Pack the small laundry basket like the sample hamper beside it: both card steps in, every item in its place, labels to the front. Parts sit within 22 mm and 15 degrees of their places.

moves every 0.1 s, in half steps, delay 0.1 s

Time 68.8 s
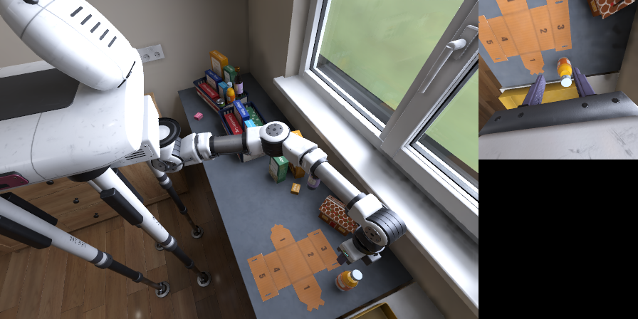C552 R576685293499600500591501541053e523630366

R515498471
R506500490
hold
hold
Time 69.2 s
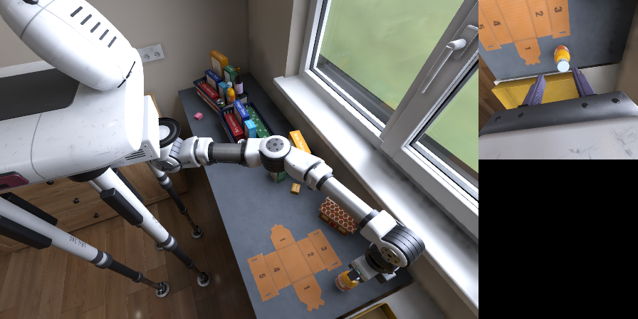C552 R579684285500600500591500542053e522631355

R508520503
R515540504
R515560504
R512564501500500500485
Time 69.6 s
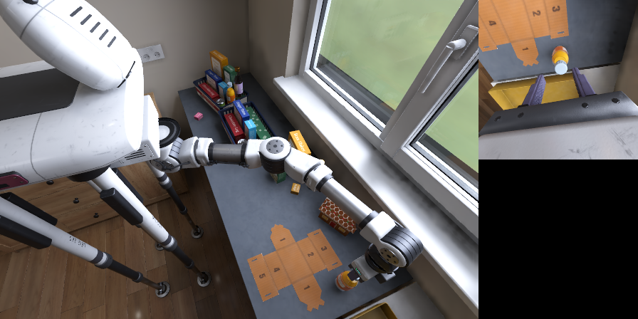C552 R581688286500600500591500542053e522633354

R506554499
R502540499
R500522500
hold
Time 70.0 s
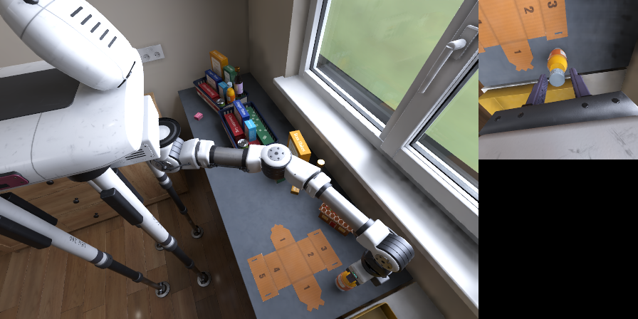C552 R583700286500600500591500542038e523639353

R500498500
R500498500500500500487
hold
hold
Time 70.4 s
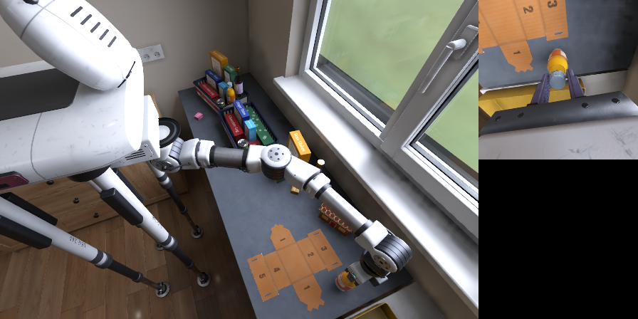C552 R582701286500600500591500542028e523639353

hold
R500500500500500500496
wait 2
R494476507500500500492
R486454518
R465448543500498500500
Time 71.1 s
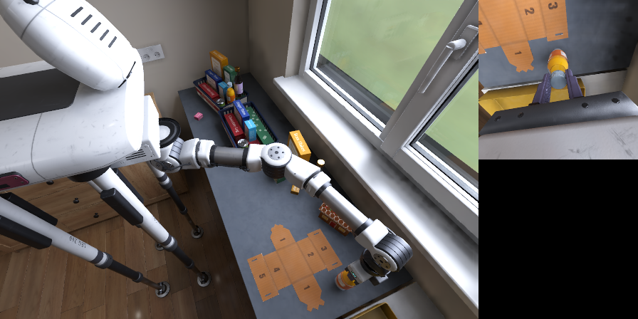C552 R582698287500600500591500542028e523638354

R444460568500496500500
R434472584500494500500
R428480587501494502500e488486620
R428484587501494502500
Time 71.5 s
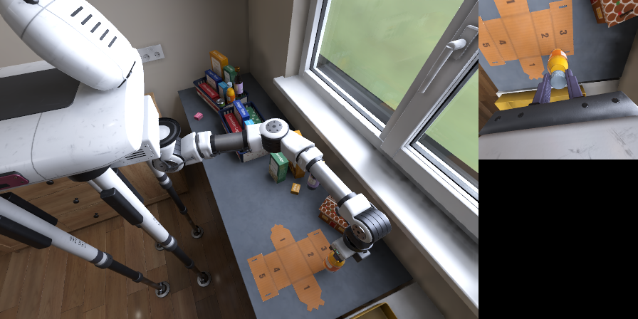C552 R570690301501600500589499545028e523632375

R428484587501494502500
R428482587501494502500
R428482587501494502500
R430482586
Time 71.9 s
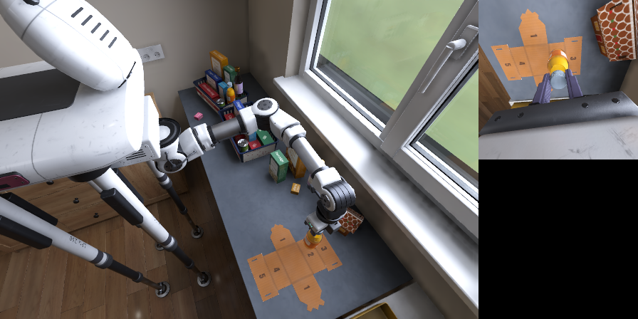C552 R555687319501600500587499549028e518629398

R430484586499496503500
R428484587499494503500
R429482589500494500500e436494590
R431482588500494500500
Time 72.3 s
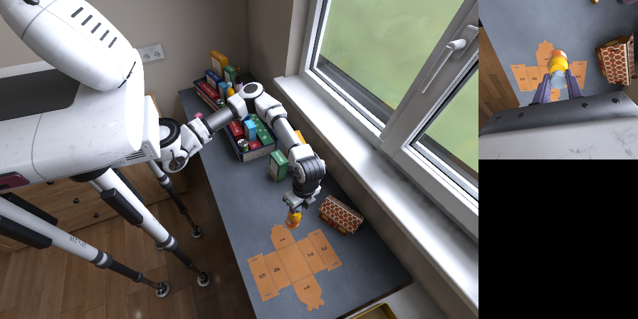C552 R540684338500600500586500552028e507626419

R431484588501494502500
R433484589501494502500
R437482592
R440482592500496500500
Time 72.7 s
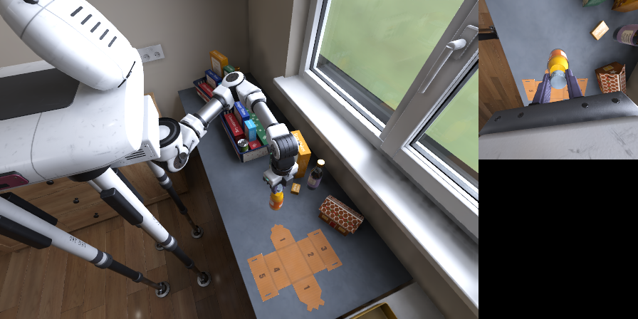C552 R526680356500600500583500555028e491625436

R443482595500494500500
R447482600501494502500
R453482602501494502500e381520553
R461482605500494500500
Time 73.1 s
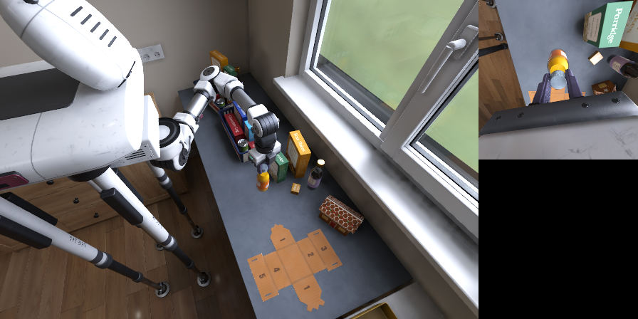C552 R514677377500600500581500558028e468626450

R468482606500494500500
R478482608500494500500
R486484611500494500500e393486508
R498484614500496500500e408476501
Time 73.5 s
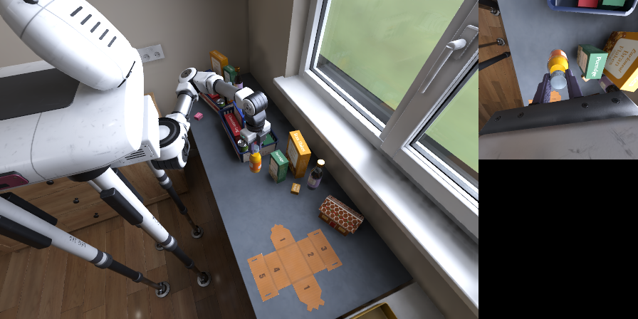C552 R507674399500600500579500562028e443630458

R506482612500496500500
R512484611500496500500e449484495
R517486611500494500500e461472492
R516484610502494499500e471480494
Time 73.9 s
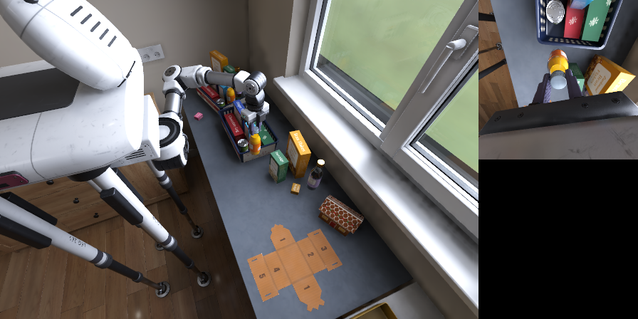C552 R509671423500600499577501564028e427627457

R515488603502496499500e486496498
R512508578
R509526547500498500500
R504522518
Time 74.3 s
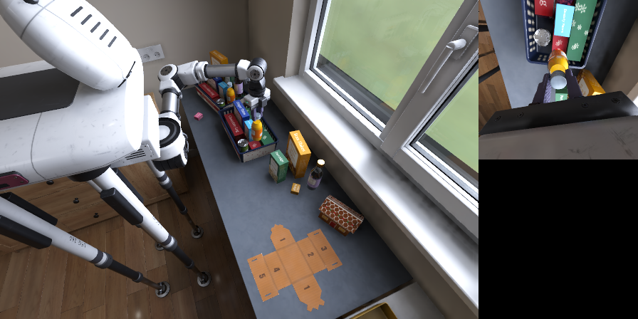C552 R511671442500600500575500566028e424625457

R502508504
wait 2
R500498500
hold
R497506499
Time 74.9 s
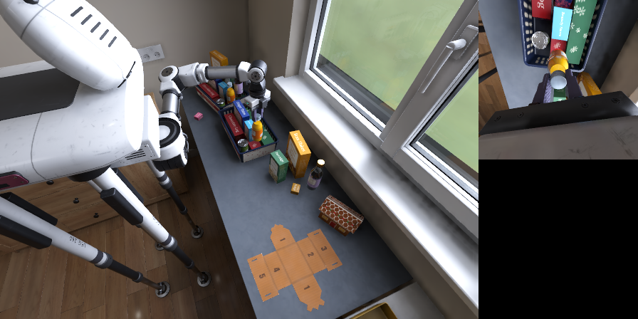C552 R511673443500600500575500567028e423627457

R492524497
R490544498
R493556499
R497558499
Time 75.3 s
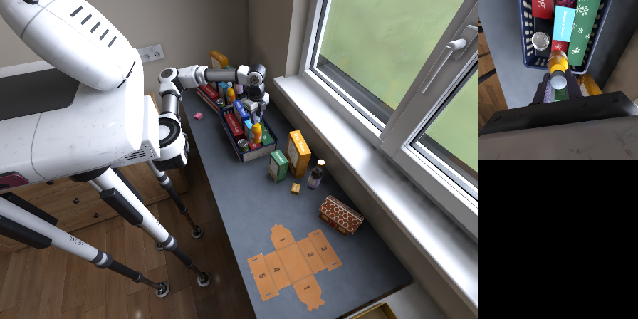C552 R510678443500600500575500567028e422629457

R500548500
R500536500
R500526500
R500516500500500500516
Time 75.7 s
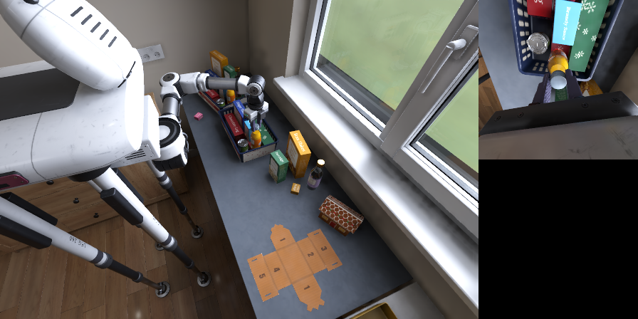C552 R510689443500600500575500567028e421635458

R500506500
hold
hold
hold
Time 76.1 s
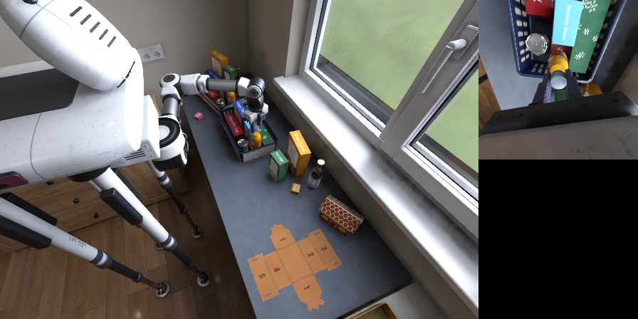C552 R510691443500600500575500567033e421636458

hold
hold
hold
R500480500
R502458495
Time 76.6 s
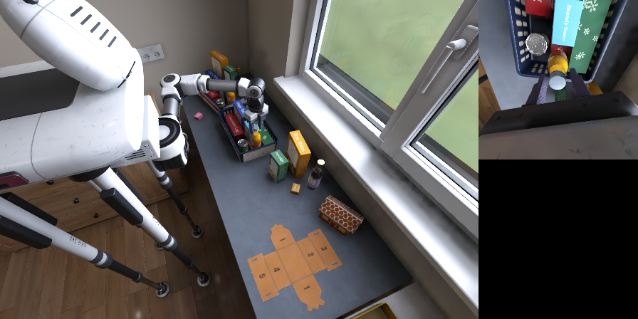C552 R510691443500600500575500567044e421636458

R516454473500506500500
R535462444500512500528
R549476422500516500500
R557488409500518500500
